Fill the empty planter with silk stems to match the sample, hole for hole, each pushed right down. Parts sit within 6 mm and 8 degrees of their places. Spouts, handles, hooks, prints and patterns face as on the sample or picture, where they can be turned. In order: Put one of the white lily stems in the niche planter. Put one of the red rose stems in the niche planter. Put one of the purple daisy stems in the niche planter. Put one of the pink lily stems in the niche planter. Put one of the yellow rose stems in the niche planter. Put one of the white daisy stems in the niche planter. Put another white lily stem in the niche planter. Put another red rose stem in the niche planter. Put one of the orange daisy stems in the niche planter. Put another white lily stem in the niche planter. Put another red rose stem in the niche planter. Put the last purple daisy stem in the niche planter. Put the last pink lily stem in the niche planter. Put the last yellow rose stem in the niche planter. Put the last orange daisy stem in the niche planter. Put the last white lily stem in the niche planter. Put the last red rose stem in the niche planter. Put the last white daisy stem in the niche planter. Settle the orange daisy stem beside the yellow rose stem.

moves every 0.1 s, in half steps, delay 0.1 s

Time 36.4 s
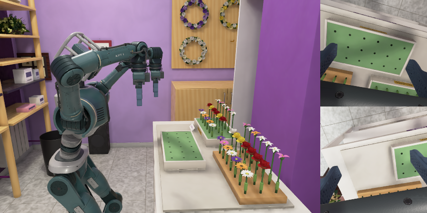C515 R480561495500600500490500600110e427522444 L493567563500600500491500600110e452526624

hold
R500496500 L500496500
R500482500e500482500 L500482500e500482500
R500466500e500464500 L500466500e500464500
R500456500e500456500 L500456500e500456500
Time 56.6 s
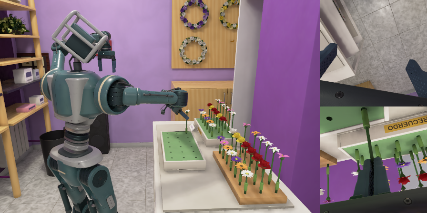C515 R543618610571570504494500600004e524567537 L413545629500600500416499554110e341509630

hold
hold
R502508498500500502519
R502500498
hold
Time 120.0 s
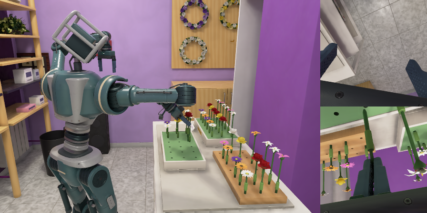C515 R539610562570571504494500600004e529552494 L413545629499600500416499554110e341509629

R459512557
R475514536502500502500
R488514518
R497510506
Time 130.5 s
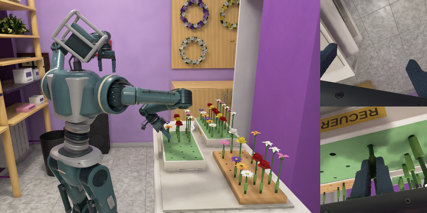C515 R513637575562578504494500600010e528564524 L413545629500600500416500554110e341509629

R500530500
hold
hold
hold
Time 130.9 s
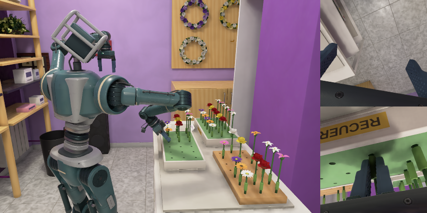C515 R513640575563578504494500600010e528567525 L413545628500600500416500554110e341509629

R500508500499500504512
R500502500
R502496500
hold
hold
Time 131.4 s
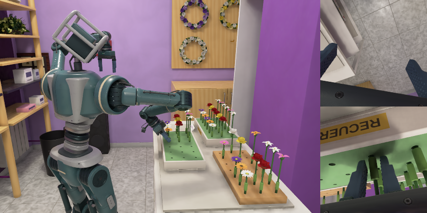C515 R513640575561579503494500600022e528567525 L413545629499600500416499554110e341509629

R500496500
R494490499
R486482499
R474468499
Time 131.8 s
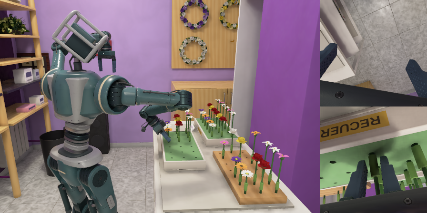C515 R513639575561579504494500600022e528566524 L413545629499600500416499554110e341509629

R464454497
R458444494e498478520
R461436493e496474522
R481442480e503476494
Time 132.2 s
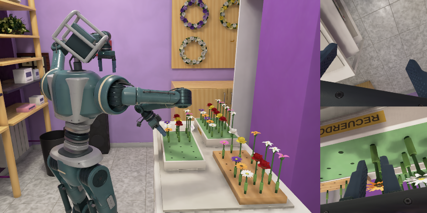C515 R506629574561579504494500600022e528563527 L413545629499600500416499554110e341509629

R510452467e509476461
R544466453e515474419
R566476443
R577482437500500498500
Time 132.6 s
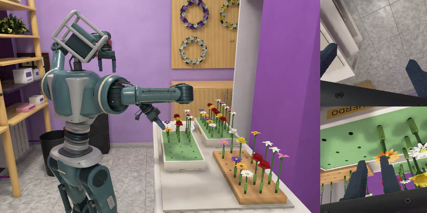C515 R507618567561579504494500600022e530557519 L413545629499600500416500554110e341509629

R581486436
R581488436499500496500
R582488434
R582488434501502496500
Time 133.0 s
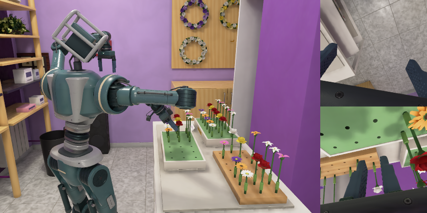C515 R525615553563578504493500600022e528556488 L413545629499600500416500554110e341509629

R584486435501502494500
R584486435
R584486435499500496500e439516415
R581488436499500496500e444522432
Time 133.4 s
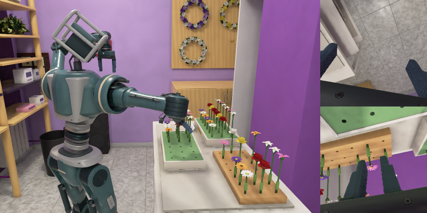C515 R543612539565576504494500600022e516558463 L413545629499600500416500554110e341509629

R581488436501500496500e447518445
R582488434501500496500
R582486434499500494500
R581488436
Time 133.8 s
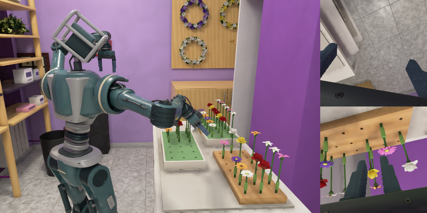C515 R562609525567574504494500600022e504562451 L413545629499600500416499554110e341509629

R583488436501500496500
R581486436501500496500e482506486
R581486436e493504495
R579488438500500498500e500502500
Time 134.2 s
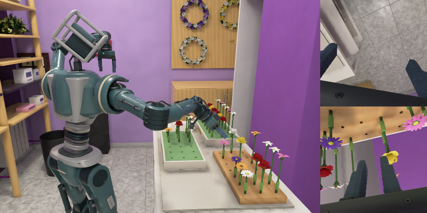C515 R580606510570572504494500600022e499562446 L413545629499600500416499554110e341509629

R579490438e507500505
R578494444e514498511
R574502455
R567518470
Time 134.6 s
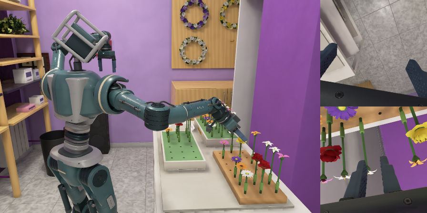C515 R598604496570571505494499600022e501562447 L413545629500600500416499554110e341509629

R558532483
R554542496
R550550503
R544548504
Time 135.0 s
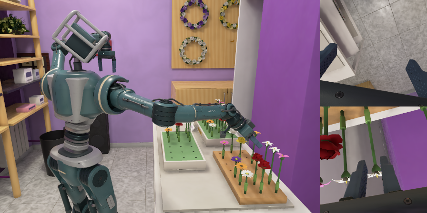C515 R612610492570571505494499600022e508560454 L413545629500600500416499554110e341509629

R536540505 L500500500
R526528503
R516516503
R506506501
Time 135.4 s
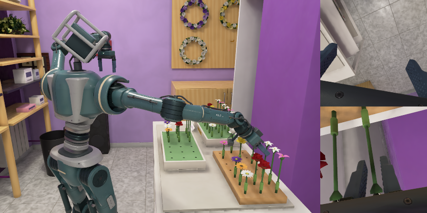C515 R620619492570571505494500600022e515559462 L413545629499600500416499554110e341509629

hold
R500500500498500500500
hold
hold
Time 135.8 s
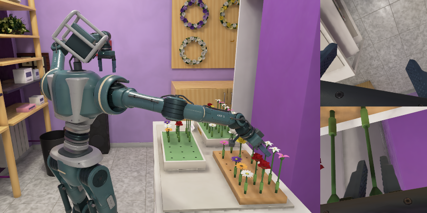C515 R621619492571571504494500600022e516559463 L413545629499600500416499554110e341509629

hold
hold
R500500500500500500478
hold
hold
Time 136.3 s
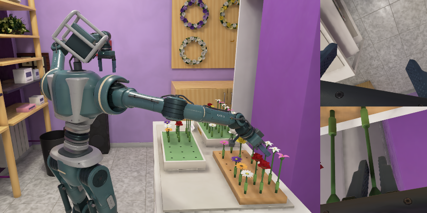C515 R621619493571571504494500600012e516559463 L413545629499600500416499554110e341509629

hold
hold
hold
R500496500
R500486500
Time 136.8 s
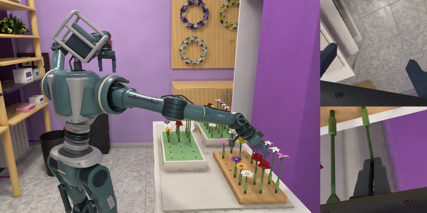C515 R621619493571571504494500600004e516559463 L413545629499600500416499554110e341509629

R498470500
R498450500
R493440505
R481436513
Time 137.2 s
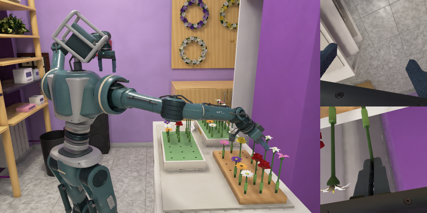C515 R621611493571571504494500600004e515559461 L413545629499600500416499554110e341509629

R463448525
R444468538e475510473
R427484549e475512473
R420494558e478508477
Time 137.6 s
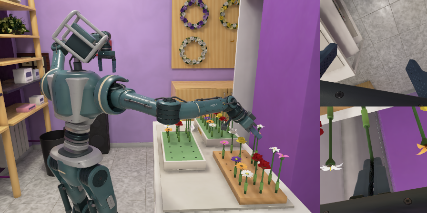C515 R611601499571571504494501600004e510560456 L413545629499600500416499554110e341509629

R415496561502500500500e479506480
R413498561e486504487
R413500561e495500495
R413500563
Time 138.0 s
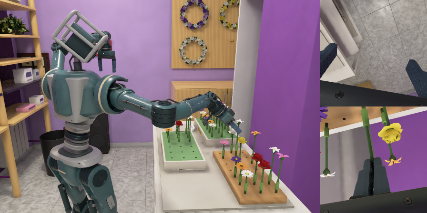C515 R591600513571570504494500600004e506561452 L413545629499600500416499554110e341509629

R413500563
R412500565500500500500
R418500568
R425498573
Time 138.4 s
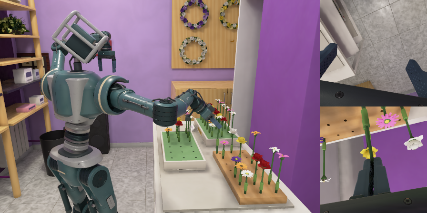C515 R572600526571570504494500600004e507560453 L413545629499600500416499554110e341509629

R430500580
R437500586
R441498586
R443500583e550484589
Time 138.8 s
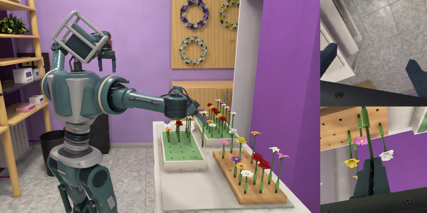C515 R557599544571571504494500600004e517558465 L413545629499600500416499554110e341509629

R449506574e541480585 Le498498502
R462512558e529486571
R476512538e516490544
R488514518500498500500e508498524
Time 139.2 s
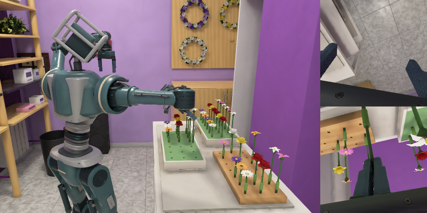C515 R547601559570571504494500600004e526555483 L413545629499600500416499554110e341509629

R497510506
hold
hold
hold
R500508502
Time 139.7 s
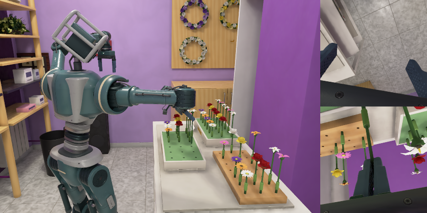C515 R546603560571571505493500600004e527554486 L413545629499600500416499554110e341509629

R500516502
R500522502
R500524502
R500532500
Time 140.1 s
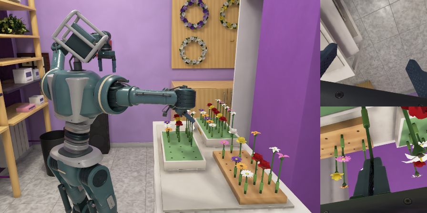C515 R546607561571571504493500600004e527555487 L413545629499600500416499554110e341509629

R500540500
R500548500
R500548500
R500540500
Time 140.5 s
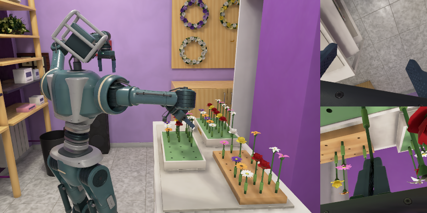C515 R546614561571570504494500600004e528557489 L413545629500600500416500554110e341509629

R500530500
R500520500
hold
hold
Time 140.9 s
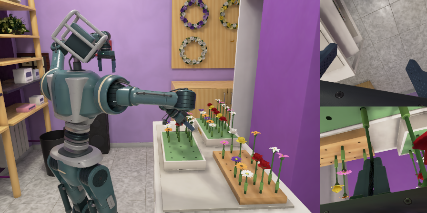C515 R546618561572570504494500600004e528558490 L413545629500600500416500554110e341509629

hold
R501508496499500504522
R501502496
R504494501
hold
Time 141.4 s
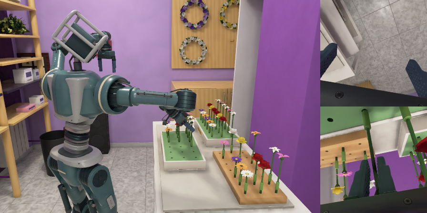C515 R546618561570571504494501600018e528558490 L413545629499600500416499554110e341509629

R498496500
R498498500
R494494499
R486486499
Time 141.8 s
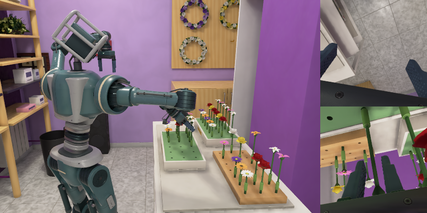C515 R546617561570571504494500600026e528558490 L413545629499600500416499554110e341509629

R476476499
R466466498
R458456498e502484509 Le500500500
R452452497
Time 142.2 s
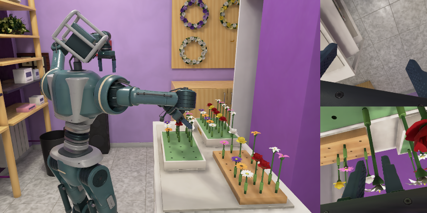C515 R541612560570571504493500600026e528557490 L413545629499600500416499554110e341509629

R454454497
R462462497
R474474499
R484484499
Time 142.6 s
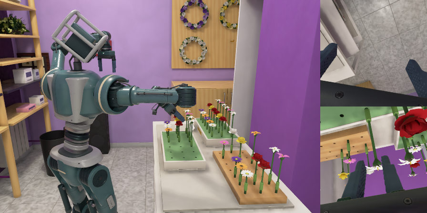C515 R531602560570571505493500600026e529554492 L413545629499600500416499554110e341509629

R492492500
hold
hold
hold
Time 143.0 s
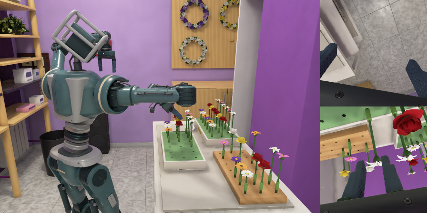C515 R529600560570571504493500600026e529553494 L413545629499600500416499554110e341509629

B498498500
B491494500
B481487500
B470479501
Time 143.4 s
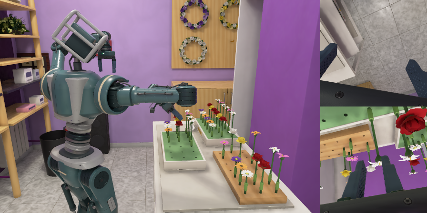C515 R529600557570571504494501600026e529553492 L413545626499600500416500554110e341509628

B463474501
B458470501
B454468501
B453467501
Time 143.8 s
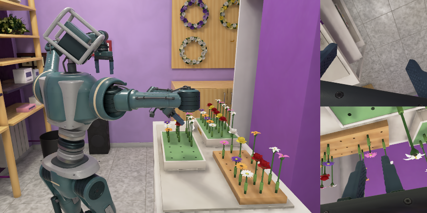C515 R530600536570571504493501600026e530553473 L414545605499600500416500554110e341509609

B455468501
B459471501
B464475501
B471480501
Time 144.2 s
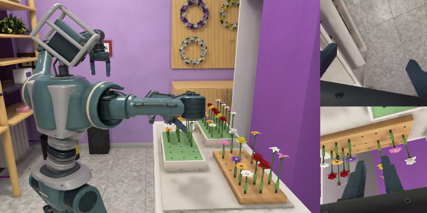C515 R531600513570571505493500600026e531553449 L415545581499600500416499554110e342509584

B480486501
B490493500
hold
hold
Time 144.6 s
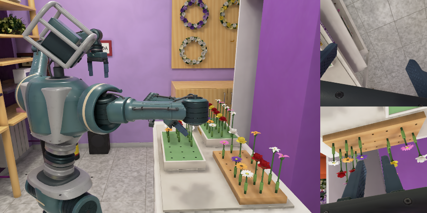C515 R531600503570571505493500600026e532553438 L415545571499600501416499554110e343509572

hold
hold
hold
hold
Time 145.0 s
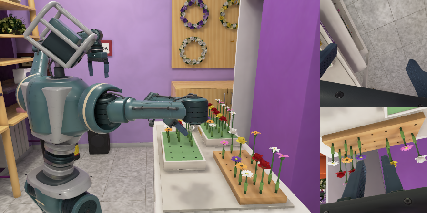C515 R531600504570571505493500600026e532553438 L415545572499600500416499554110e343509573

R502500500500500500496
R509502496
R521504488
R541510478
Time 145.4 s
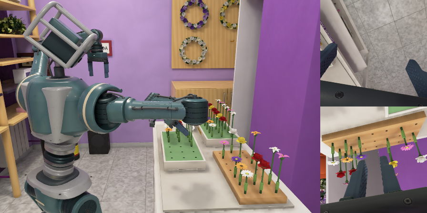C515 R533601503570571505493500600022e531553437 L415545572499600500416499554110e343509572

R559514469
R575518462
R584520457
R588520456
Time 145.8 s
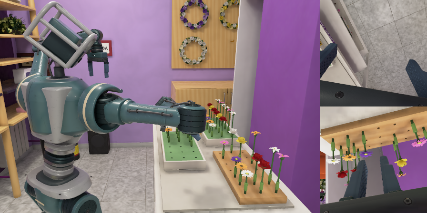C515 R547604496570571505493500600022e528556424 L415545572499600500416500554110e343509572

R588518456500500500500
R586520456
R588520456
R586518456
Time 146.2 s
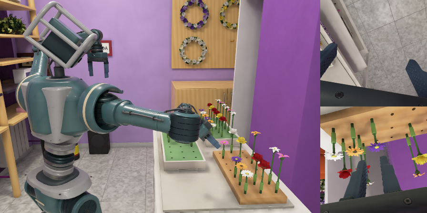C515 R567608486570571505493500600022e521558411 L415545572500600500416500554110e343509572

R586518458500502500500
R581524463
R575530470
R567536483
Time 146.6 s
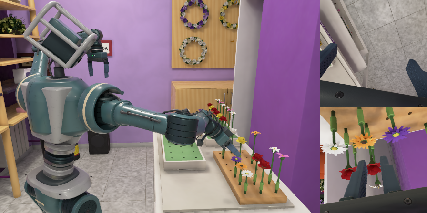C515 R585613477570571504494500600022e519558408 L415545572499600500416500554110e343509572

R558542493
R549546500
R547548501
R542542504
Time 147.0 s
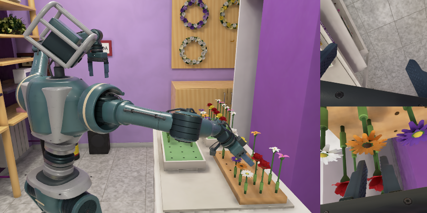C515 R598623476570571504494500600022e522558413 L415545572499600500416499554110e343509572

R536536503
R524526503
R514516501
R506506501
